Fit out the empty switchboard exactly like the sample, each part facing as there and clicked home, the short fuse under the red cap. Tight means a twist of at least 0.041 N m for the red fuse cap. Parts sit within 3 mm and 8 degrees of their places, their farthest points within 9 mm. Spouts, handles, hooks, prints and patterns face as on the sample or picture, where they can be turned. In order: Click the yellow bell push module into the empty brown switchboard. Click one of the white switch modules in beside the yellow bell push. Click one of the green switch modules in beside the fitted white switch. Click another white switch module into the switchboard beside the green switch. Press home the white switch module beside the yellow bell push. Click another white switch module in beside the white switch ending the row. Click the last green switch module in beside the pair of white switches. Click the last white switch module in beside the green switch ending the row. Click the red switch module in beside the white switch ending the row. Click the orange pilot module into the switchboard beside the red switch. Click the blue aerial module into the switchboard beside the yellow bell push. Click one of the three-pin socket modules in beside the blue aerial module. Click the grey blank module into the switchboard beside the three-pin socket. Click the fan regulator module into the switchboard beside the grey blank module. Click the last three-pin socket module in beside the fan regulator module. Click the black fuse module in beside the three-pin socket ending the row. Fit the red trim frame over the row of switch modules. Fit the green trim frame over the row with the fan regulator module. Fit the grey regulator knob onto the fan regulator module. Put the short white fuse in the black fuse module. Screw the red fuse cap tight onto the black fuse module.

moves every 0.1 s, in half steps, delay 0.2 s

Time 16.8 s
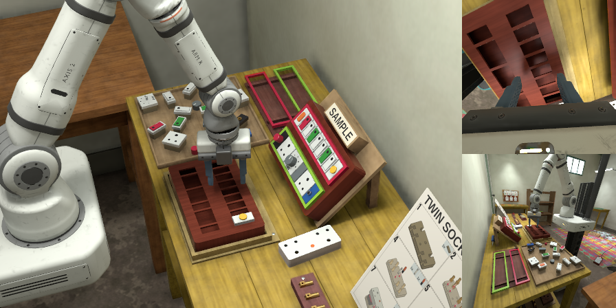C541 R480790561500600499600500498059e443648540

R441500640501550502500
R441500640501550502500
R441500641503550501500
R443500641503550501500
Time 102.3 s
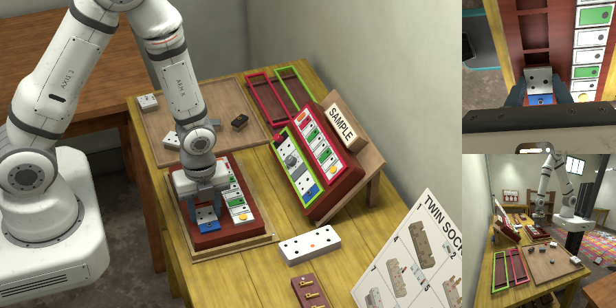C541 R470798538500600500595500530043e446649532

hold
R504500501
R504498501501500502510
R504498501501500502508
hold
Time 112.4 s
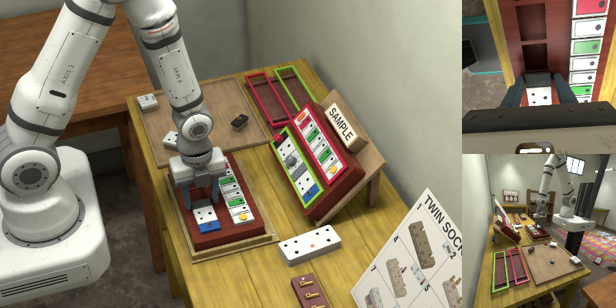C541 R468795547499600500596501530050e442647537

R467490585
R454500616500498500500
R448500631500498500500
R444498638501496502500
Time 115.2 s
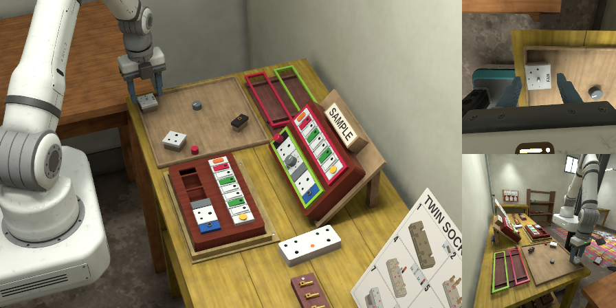C541 R428801651499600500592501539059e412669593

R500502500502500499460
R500500500500500500460
R500500500500500500460
R500500500500500500460
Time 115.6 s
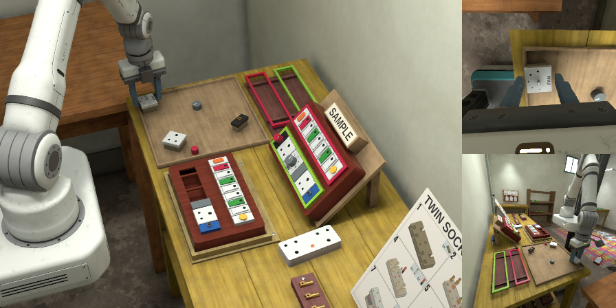C541 R428803651500600501592500539048e413670594

R500500500500500500490
R500498500500500500490
R500488500500500500490
R500472500
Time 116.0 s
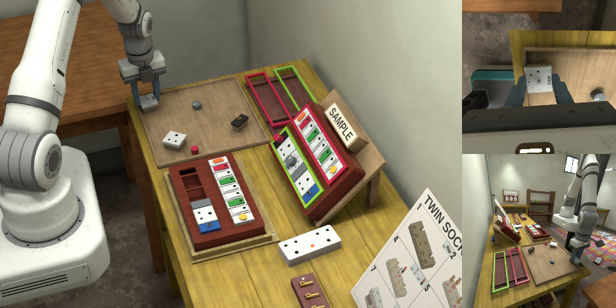C541 R428803651500600500592500539042e413670594

R500440500
R501416496500502500500
R505418484500514500500
R512442467499532503500
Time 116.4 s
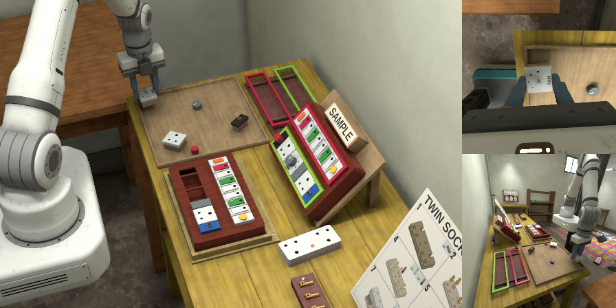C541 R428795651500600501592500539042e412667592

R523472442499556503500
R533490422500578500500
R537498408500590500500
R538500405498592501500
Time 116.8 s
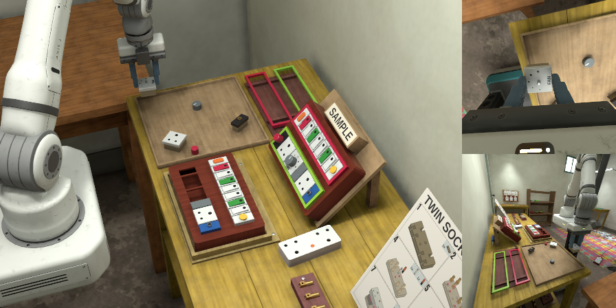C541 R431785643499600501599501512042e412658583

R538502405498592501500
R538502405498592501500
R538500403498594501500
R538500403498594501500
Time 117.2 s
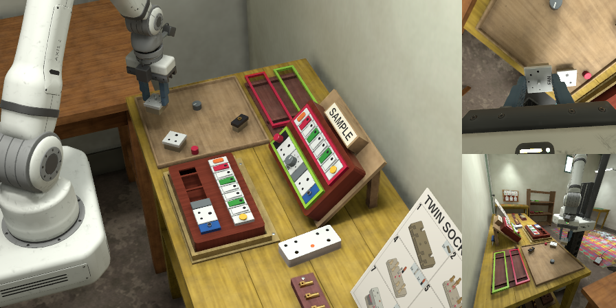C541 R439785624499600501587501451042e416652573

R538500405498594501500
R536500406498592501500
R536500406498592501500
R538502405500592500500
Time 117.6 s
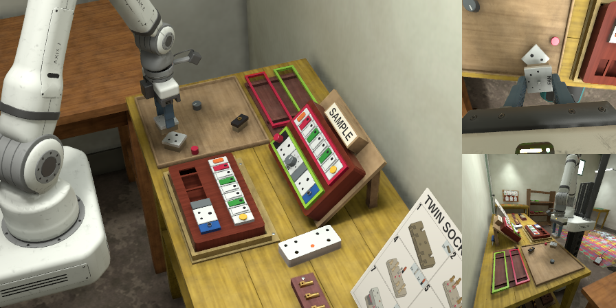C541 R446785605499600501539501408042e420647564

R538500405500594500500
R538500405498594501500
R538500405498592501500
R539500407497592499500
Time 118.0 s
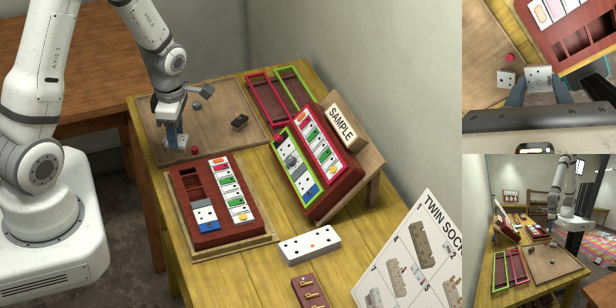C541 R453785586499600501476501403042e424644554

R538502405497592499500
R537502408498590501500
R533510420498578501500
R526518439498562501500
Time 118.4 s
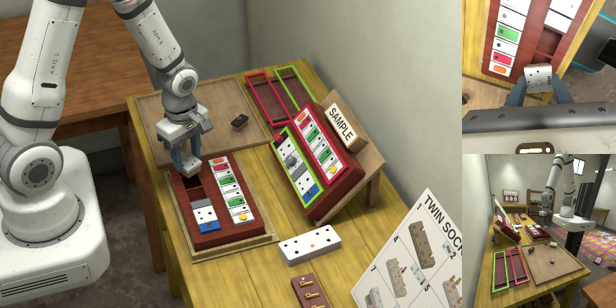C541 R461785567499600501423500437042e428642544

R516522465497536499500
R506516485499516498500
R501508496
R500502500
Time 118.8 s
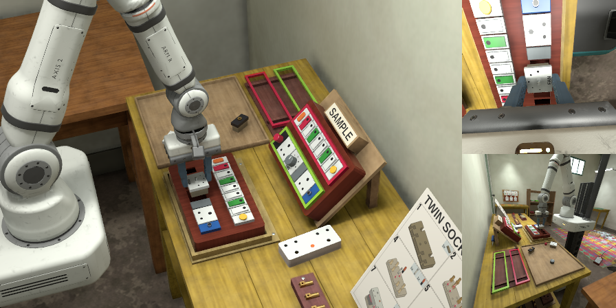C541 R465789556499600500405499469042e433643539

hold
hold
hold
R498506501
R499514503
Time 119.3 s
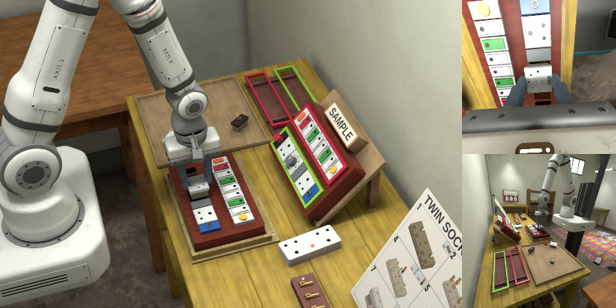C541 R465789556500600500405500470042e434644540

R499518503
R501516502
R500518500
R499526498
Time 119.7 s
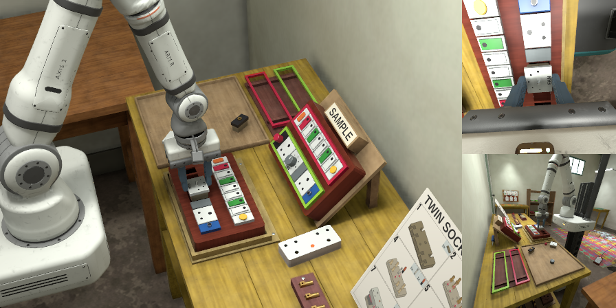C541 R465791556500600500405500470042e436645541

R500538500
R500548500
R504544501
hold
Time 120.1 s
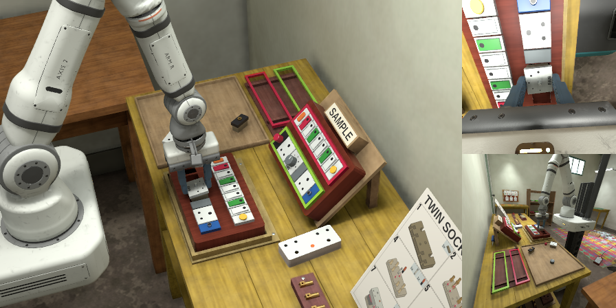C541 R465793556501600501405501469043e438646542

hold
R509538503499500504500
R508546504
R505502503500500500500
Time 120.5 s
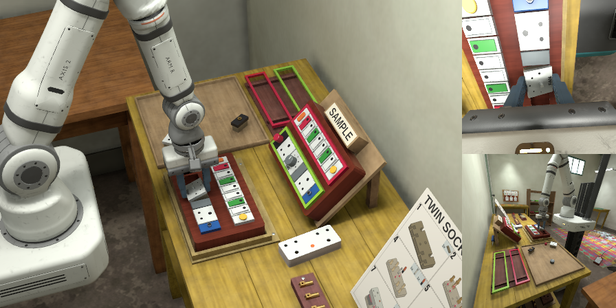C541 R464796556501600501405501470043e440647543

hold
R505502503
hold
hold
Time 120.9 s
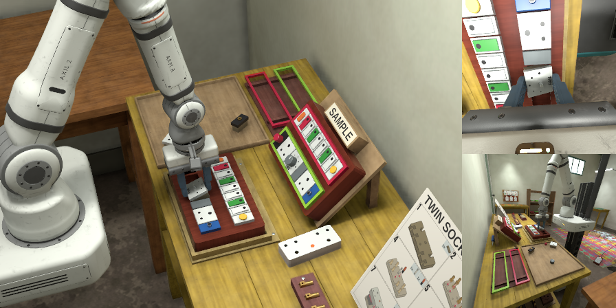C541 R465795556502600501405502469043e439647542

R502514499499502504500
R504520499497502505510
R504522499497502505508
hold
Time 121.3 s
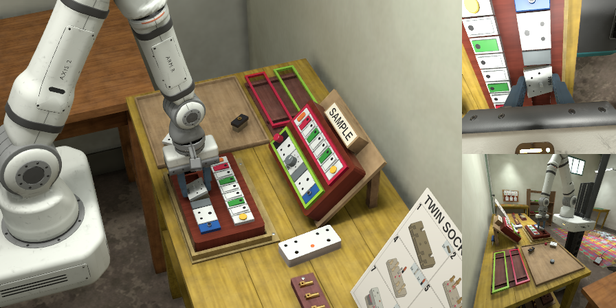C541 R464795556501600501405502470043e439647543

R500506500499500503500
R497500499500500500500
hold
hold
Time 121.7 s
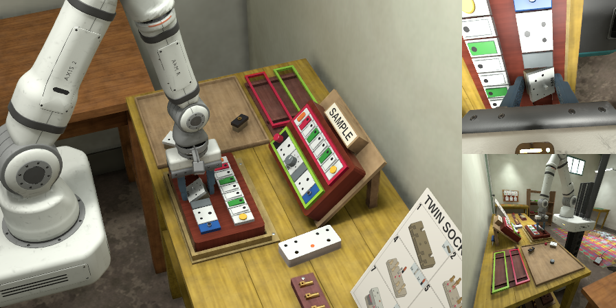C541 R465798556499600500404499471051e442649544

hold
hold
R500488500500500500512
R500472500
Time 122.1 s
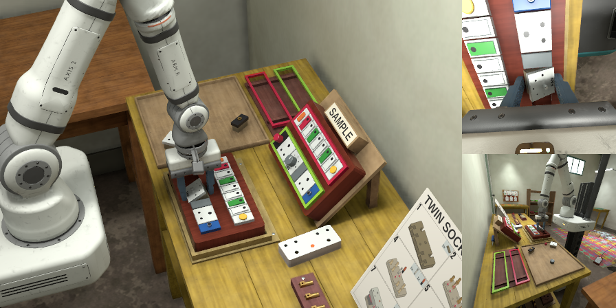C541 R465798556499600500404499471051e442649544

R500456500
R498450501500494500500
R500464500500476500500
R497484499500454500500
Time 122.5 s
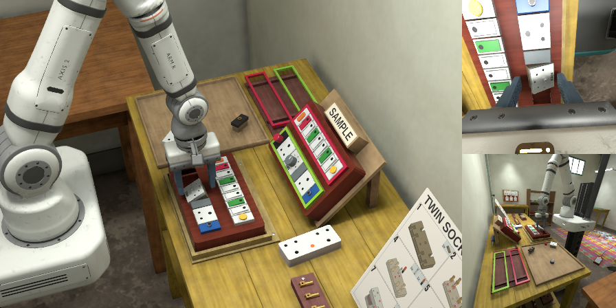C541 R465792556499600500404499470063e438646542

R497498499500430500500
R496500499500414500500
R496500499500406500500
R495500497500406500500
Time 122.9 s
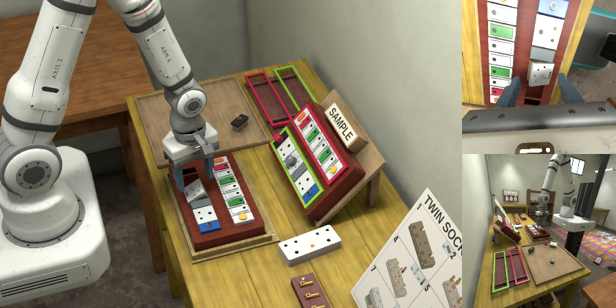C541 R464788556499600500421499438063e433643539

R497500499500404500500
R496500499500404500500
R496500499500408500500
R495500497500416500500
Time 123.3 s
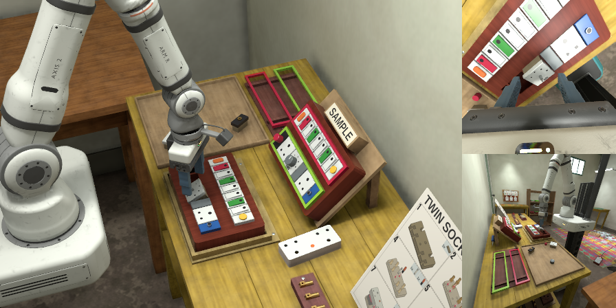C541 R464788556499600500475500403063e433643539

R497500499500438500500
R499500498500464500500
R500500500500484500500
hold
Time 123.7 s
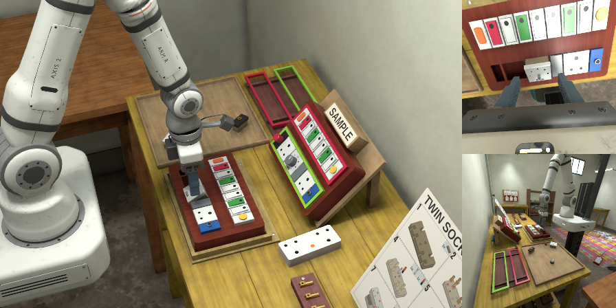C541 R463788555500600500526500403063e432642539

hold
R498512501500500500496
R497524499
R497530499
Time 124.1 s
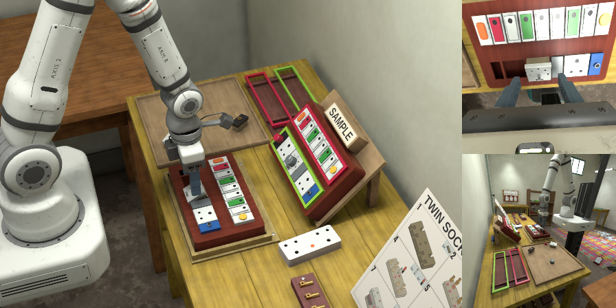C541 R463788555500600500530500405063e432642539

R500524500
R498518501
R500510500
hold
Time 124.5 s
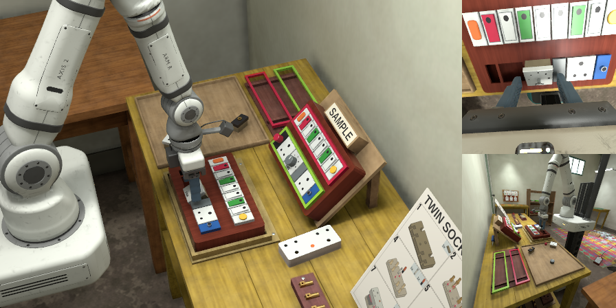C541 R462794555500600500530500405059e437645542

hold
R500500500500500500494
hold
R500500500500500500494
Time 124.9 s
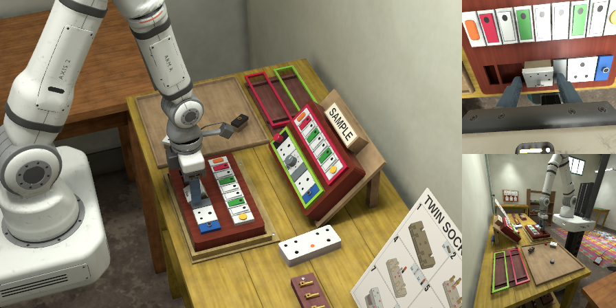C541 R462794555500600500530500405059e438646542

R500500500500500500494
R500500500500500500494
R500500500500500500494
hold
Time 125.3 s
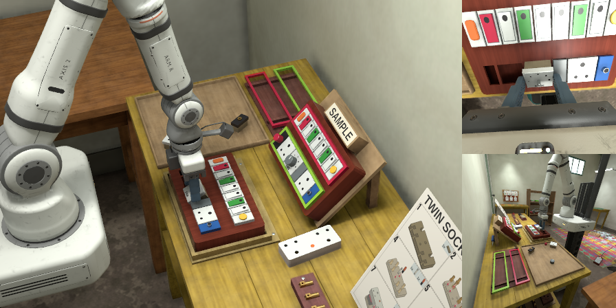C541 R462795555499600500530500405046e438646542

R500500500500500500494
hold
R500498500
R500494500
R500488500499500509500
R500484500495500518500
R503482501490500528500
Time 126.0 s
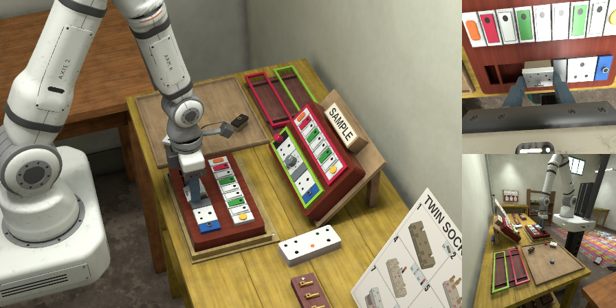C541 R462794555499600500530500405045e438646542

R503484501488500533500
R503484501487500538500
R504486501487500538500
R504488501489500537500
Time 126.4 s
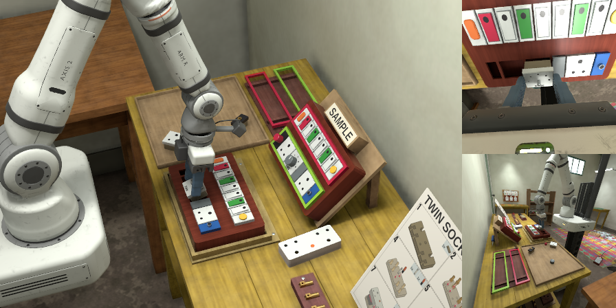C541 R463791555480598493530500405045e440647542

R503492501490500533500
R500496500493500523500
R500500500494500515500
R500500500
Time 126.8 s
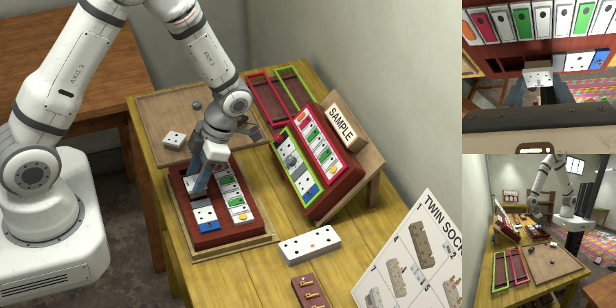C541 R464789556457589487530500405045e448653544

R500500500499500503500
hold
hold
R500506500
R500512500
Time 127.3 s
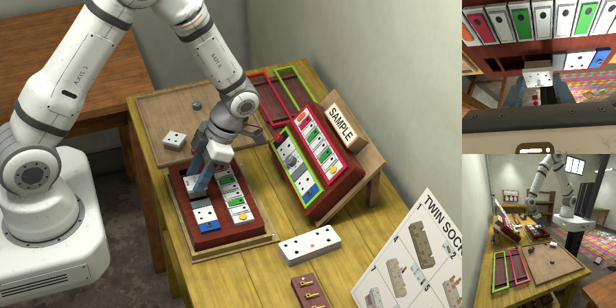C541 R464789556453587485530500405045e451655545

R501514502
R503512501
R500512500
R499514498
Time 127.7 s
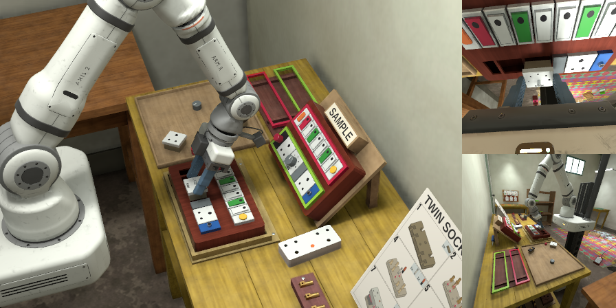C541 R464791556453587485530500405045e452657546

R500514500
R500514500
hold
hold
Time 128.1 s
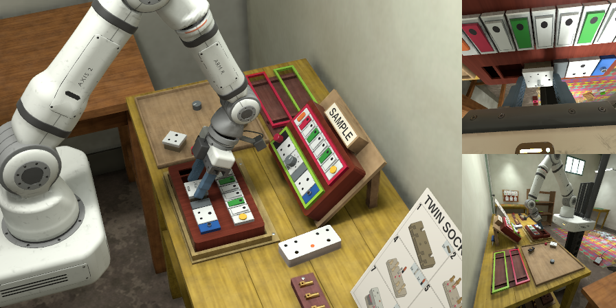C541 R464793556453587485530500405045e454658547

R500500500
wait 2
R500500500500500500510
R500500500500500500507
hold
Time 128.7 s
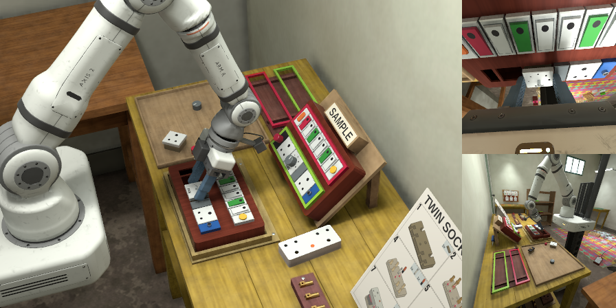C541 R464795556453587485530500405045e454659547

hold
R500494500501500497500
R500486500503500491500
R500482500506500481473
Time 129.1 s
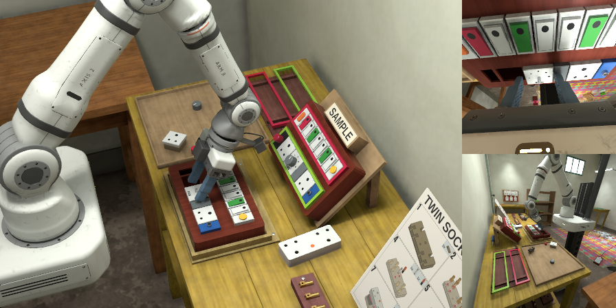C541 R464795556453587485530500405052e455659547

R500486500509500470500
R500492500512500465500
R503498501513500462500
R503500501513500462500
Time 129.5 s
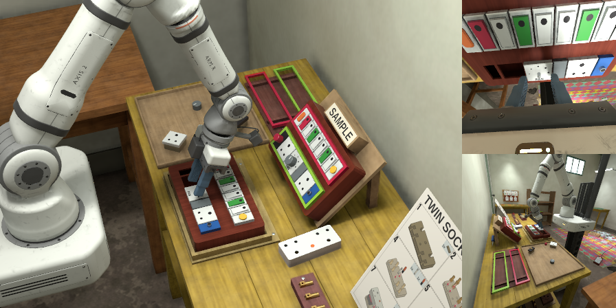C541 R464792556463592488530500405035e448653545

R502504499511500463500
R502506499511500469500
R502508499507500477500
R503510501504500486500
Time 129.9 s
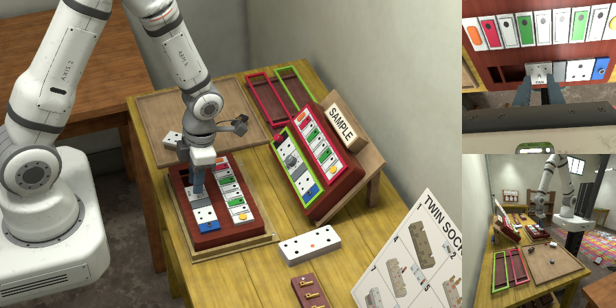C541 R464792556488599496530500405025e440647542

R501514502
R500518500
R499522498
R499524498
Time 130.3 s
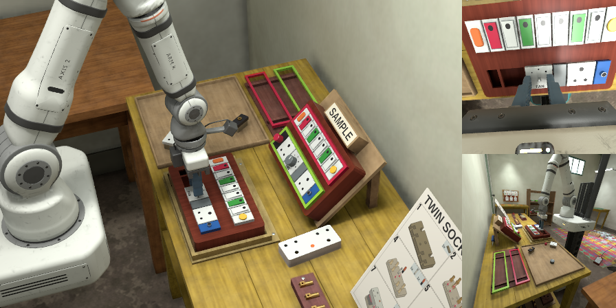C541 R465794556500600500530500405025e439646542

R500526500
R500530500
R500532500
hold
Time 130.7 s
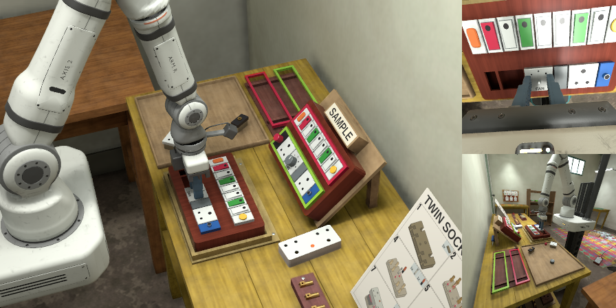C541 R465796556500600500530500405025e441648543

hold
R500516500
R500500500
R500488500
R498478501
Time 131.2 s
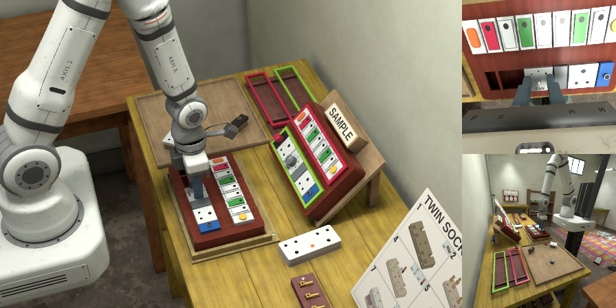C541 R465796556500600500530500405025e440648543

R497472503500502500500
R494474515500506500534
R487484544500518500500
R478494575500528500500
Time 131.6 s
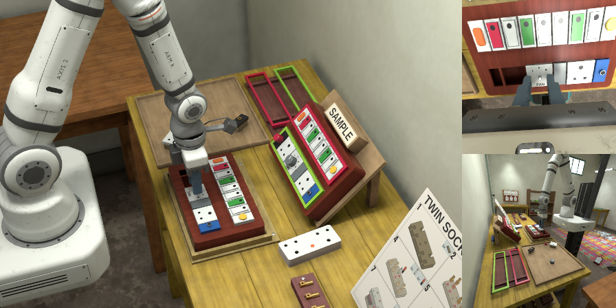C541 R464792556500600500529500404025e437645542

R469500603500538500500
R464500615502544499500
R462500622502546499500
R462500622501546502500
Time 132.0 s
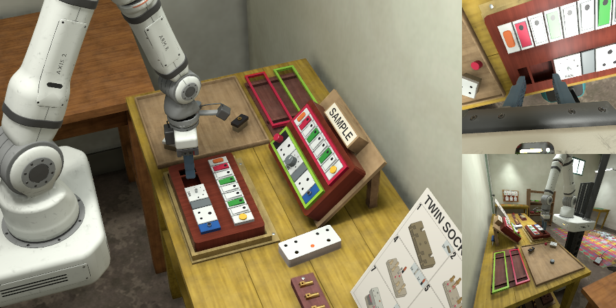C541 R460790572500600499509499400049e432645548

R464502621501546502500
R465504619503546501500
R469518603502540499500
R474530582502530499500
